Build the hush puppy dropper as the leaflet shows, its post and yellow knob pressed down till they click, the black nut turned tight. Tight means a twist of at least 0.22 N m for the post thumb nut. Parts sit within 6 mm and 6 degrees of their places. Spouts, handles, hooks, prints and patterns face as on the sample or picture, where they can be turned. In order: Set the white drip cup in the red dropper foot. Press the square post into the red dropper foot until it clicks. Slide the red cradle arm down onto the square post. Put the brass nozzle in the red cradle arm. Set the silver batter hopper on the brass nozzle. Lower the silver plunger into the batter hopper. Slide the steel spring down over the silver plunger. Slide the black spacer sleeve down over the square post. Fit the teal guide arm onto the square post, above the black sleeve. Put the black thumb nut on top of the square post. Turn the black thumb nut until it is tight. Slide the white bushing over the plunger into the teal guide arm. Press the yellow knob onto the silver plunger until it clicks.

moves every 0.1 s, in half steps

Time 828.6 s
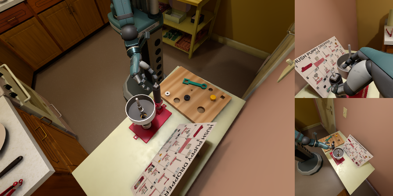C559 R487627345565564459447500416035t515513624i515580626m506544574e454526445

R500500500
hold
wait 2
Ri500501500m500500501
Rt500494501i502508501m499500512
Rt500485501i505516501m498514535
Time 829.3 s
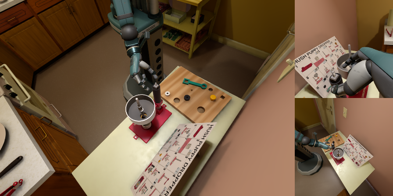C559 R487627345565564459447500415040t515510625i516585626m506543581e454526445

Rt500479499i505522499m499537547
Rt500481498i506515499m501558538
Ri505510498m502545517
Ri503504499m502528502
Rm501512499
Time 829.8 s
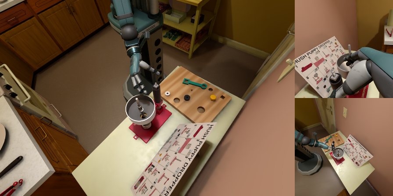C559 R487627345565564459447500415096t515488623i524605624m507601625e454526445

hold
Rm500503500
hold
R506494501499498502500t500516501i500488501m500488500
R516484503497492507500
R529474504494486513500t500514501i500487500m500488500
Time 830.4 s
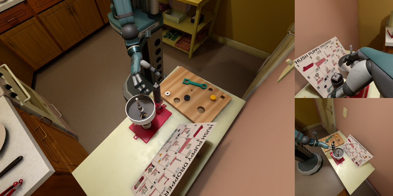C559 R488625346564565460449498414082t515500624i524596626m507597625e454526447

R541466507493482517500t500505500i500491500m500490500
R549468513491478520500t500504500i500495500m500495500
R557480520492474523500i500496500m500495500
R560498528491472525500t500504500i500499500m500499500
R557518535491472525500t501510500i500496500m500496500
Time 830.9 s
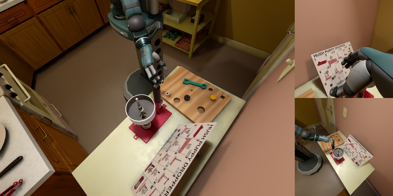C559 R501620350558575468471483406066t515507624i523587625m507588625e457524451

R555538544492472523500t500503500i500498500m500498500
R554550545492472523500t500498500i501500500m500499500
R554556545492472523500i500501500
R553558543492472523500
R553560543492472523500
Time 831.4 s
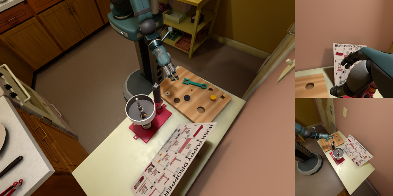C559 R514632361548584475498473404063t515508624i524586625m507586625e464527448

R553560543490472522500
R554560541489472521500
R555560539489472521500
R553560538489472519500
R553562538489472519500
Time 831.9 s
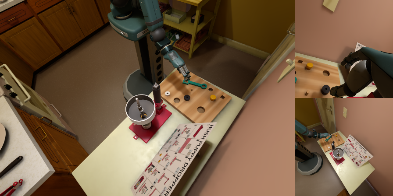C559 R529651372535591478533466412064t515508624i523586625m507586625e475535442

R553566538489472521500
R553570538488472519500
R546568535488474517500
R537564529490480513500
R528554521492486508500
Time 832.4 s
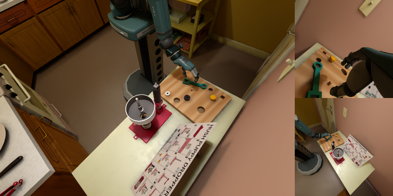C559 R541669381524594475559466427064t515508624i523586625m507586625e488548437

R518542514496490505500
R509528508
R503512503499498502500
hold
hold
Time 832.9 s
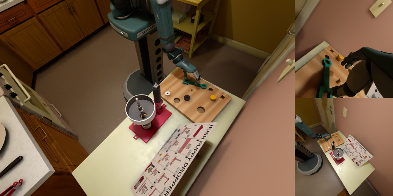C559 R543676383523594474563466430064t515508624i523586625m507586625e491553435

hold
R502514501
R502530501
R501530503
R500522504
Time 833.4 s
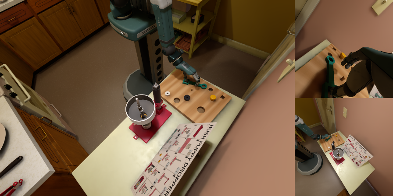C559 R544681383523594474563466430064t515508624i523586625m507586625e493557433

R499512517500498500500
R497504532500496500500
R497500547500494500500
R498500556500492500500
R499500558500492500500
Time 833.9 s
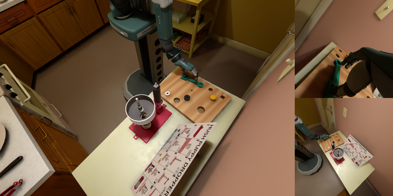C559 R543682394524594475567466434064t515508624i523586625m507586625e495556436

R499500558500492500500
R499500556500492500500
R499500552500492500500
R500500541500494500500
R500498530500496500500
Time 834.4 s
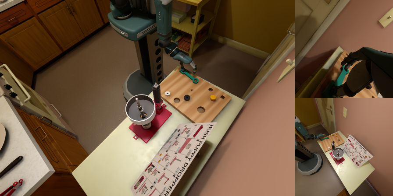C559 R543682407526594477571465439064t515508624i523586625m507586625e498555440

R501492518
R501484507
R499474502
R500470500
R500480500500500500500
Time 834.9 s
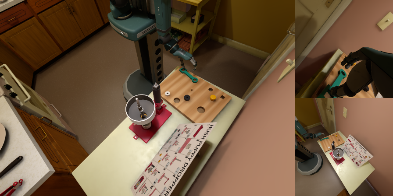C559 R543676408526594477571465439064t515508624i523586625m507586625e497550443

hold
R500500500
hold
R501498498
R508492486
R517488475502502501500
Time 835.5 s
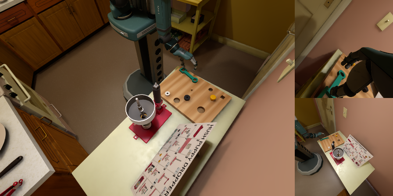C559 R544676407526594477571466439064t515508624i523586625m507586625e496549443

R526486459502504501500
R532486446500504500500
R537490440498504499500
R539496436500504500500
R534504443500504500500
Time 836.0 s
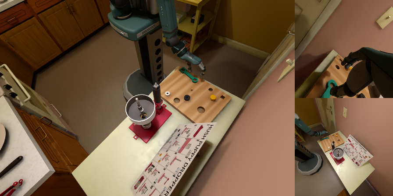C559 R553673393525594477569466436064t515508624i523586625m507586625e495550441

R528508455
R520510469498502499500
R511512479
R505510489
hold
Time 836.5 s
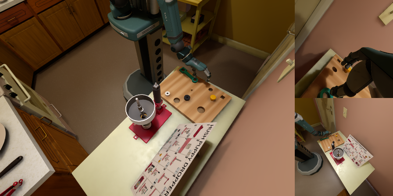C559 R558676385524594476568466435064t515508624i523586625m507586625e497556438

hold
hold
R500514500
R500530500
R500530500
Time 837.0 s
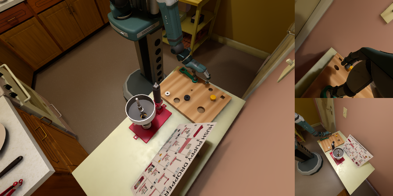C559 R558680385525594476568466435064t515508624i523586625m507586625e498558437

R496524498
R481512489500504500500
R465502480500508500500
R449500476500510500500
R438500477500512500500
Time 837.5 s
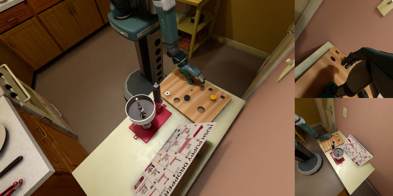C559 R549682381523594475564466431064t515508624i523586625m507586625e496560433

R433498484500512500500
R431500492500512500500
R431500498500510500500
R430500507500510500500
R433500514500508500500
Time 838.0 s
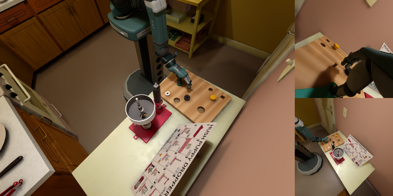C559 R530682380521594473556466425064t515508624i523586625m507586625e489557430

R438500521500506500500
R452500521500506500500
R466500518
R483494510
R495484502
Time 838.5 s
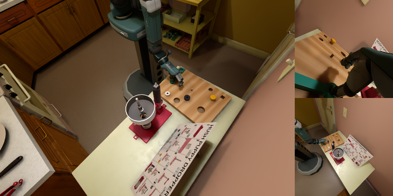C559 R521682385520594472554465423064t515507624i523586625m507586625e485555429

R498474499
R500470500
R500478500
hold
hold
hold
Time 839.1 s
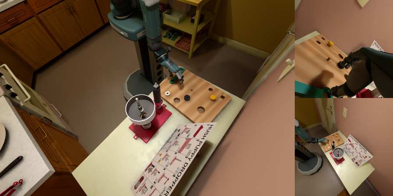C559 R521676385520594472554465423064t515507624i523586625m507586625e483550432

hold
R504492511504496506500t500506500i500494500m500494500
R508484523506490511500t500512500i500488500m500488500
R511478535507486518500t500512500m500488500
R514474543510482522500t500504500i500499500m500498500
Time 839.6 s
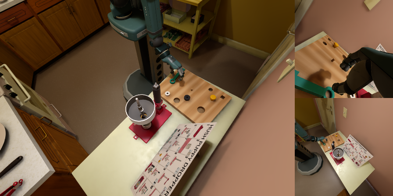C559 R523673390512597478563475427042t515518625i523575626m507575625e483544436

R515472550513480525500t500502500i500497500m500497500
R516474553513478525500t500502499m500497499
R517480547510480522500t501510498i500492499m500492498
R514488539509482519500t500503500i500498500m500498500
R510500528507486514500t500508499i500496499m500496499
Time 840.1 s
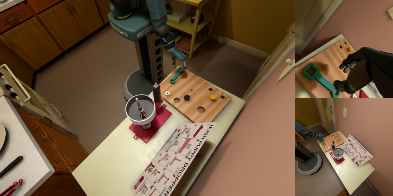C559 R526668403495599488579496438033t516523624i524571625m507571625e481535447

R506508520505492509500t499496501i500502500m500503501
R504508511505496504500
hold
R501500503500500500500
hold
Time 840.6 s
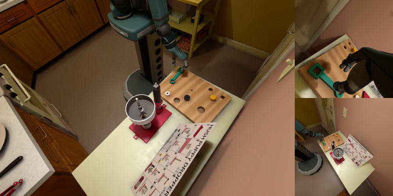C559 R526669405492599490580500440038t515520624i524573625m507573625e482535448

R500502500
R499516497
R497532497
R495546496
R495552496500502500500
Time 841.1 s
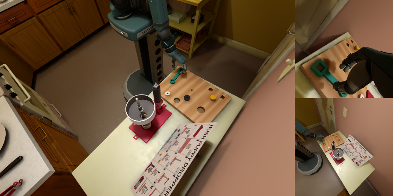C559 R526677404492599490580500440038t515520624i524573625m507573625e485539444

R495548496
R497540497
R497528497
R497520497
R498512499
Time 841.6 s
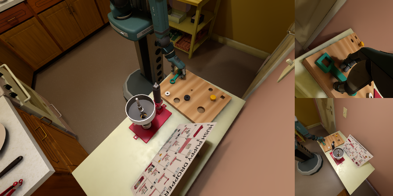C559 R525686403492599490580500439038t515520624i524573625m507573625e489547439

hold
hold
Rt501506500i500497500m500495500
hold
Ri500496500m500495500
Rt500504500i500496500m500495500
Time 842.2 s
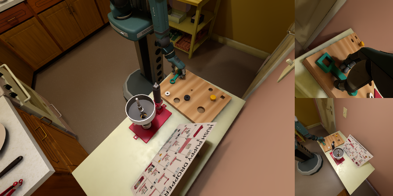C559 R525686403492599489580500439029t515525624i523570625m507568625e490548439

Rt500504500m500495500
Rt500504500i500496500m500495500
Rt500504500i500496500m500495500
Rt500504500i500496500m500495500
Rt500504500i500496500m500495500
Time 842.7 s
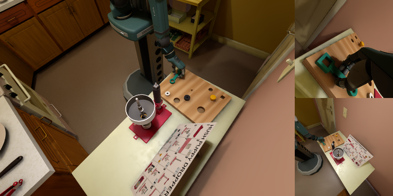C559 R525686403492599489580500439018t516531624i523566625m507562626e490548439

Rt500499500i500495500m500500499
Rm500500499
Ri500495500
Ri500495500
Ri500495500
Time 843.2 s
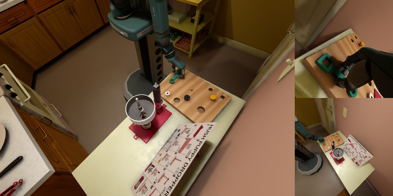C559 R525686403492599489580500439017t515529625i524561626m507561625e490548439

Rt500502499i500499499
Rt500509498i500497499m500497499
Rt501515496i499495498m499495498
Rt501517495i499492497m499493497
Rt502515495
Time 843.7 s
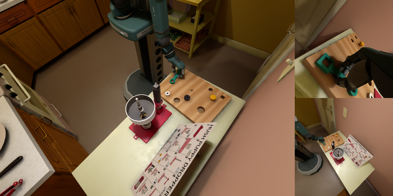C559 R525686403492599489580500439013t515532624i524560625m506561625e490548439

Rt502514496m500493497
hold
hold
R500486500
R500470500
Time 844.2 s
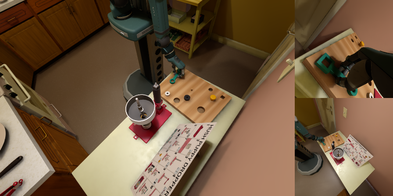C559 R525685403492599490580500439013t515532624i524560625m507560625e489547439

R498464499
R499462497500502500500
R498452490
R495442482500504500500t501510497i498494498m499495498
R490428472500506500500
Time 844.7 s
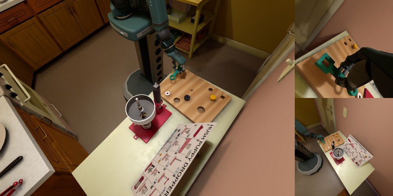C559 R524673401492599490578500438013t515532624i524560625m507560625e483538445

R488414462500508500500
R486408452500510500500
R485406450500510500500t502511497
R484404447500510500500t502513496i499493498m500494498
R483404449500510500500t502514496i499492498
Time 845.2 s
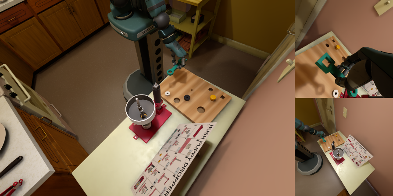C559 R521648389491599491573500431013t516532624i523560625m506560625e469526454

R485404450500510500500t501515495
R484406452500508500500m500494497
R484406452500508500500
R485408454500508500500
R487420459500506500500
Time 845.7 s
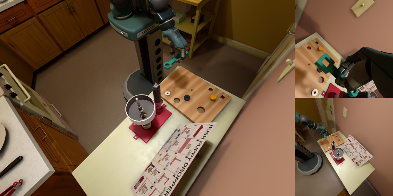C559 R517622376491599492567500425013t515532624i523560626m507560625e461520462

R488434467500504500500
R490452474500504500500
R493466482
R496482489
Rt501509498i499494498m499495499
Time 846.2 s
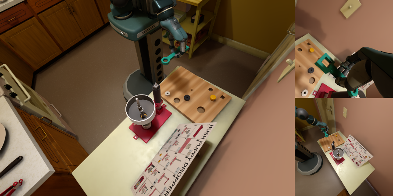C559 R515610370490599492564500423013t515532624i523560626m507560625e458519463

R498500499500500500500
Rm500495498
Rt501511497
hold
B503500501
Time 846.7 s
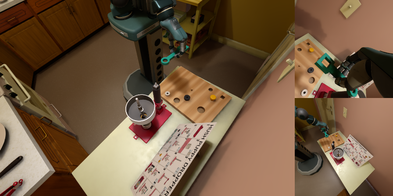C559 R515610370490599492564500423014t515531624i523559625m507560625e458519463

B512500503
B525500507
B539500512
B549501515
B556501517
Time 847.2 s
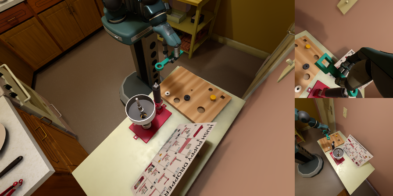C559 R507610362490599491567500425014t515531624i523559625m507560625e447519453

B560501517
B562501517
B560501517
B555501516
B547501513
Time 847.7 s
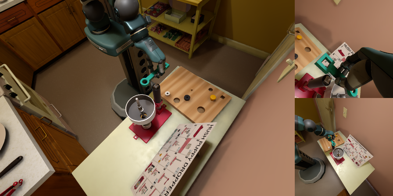C559 R491610343491599491571500430014t515531624i523559625m507560625e426519431

B537501510
B525500506
B511500502
hold
hold
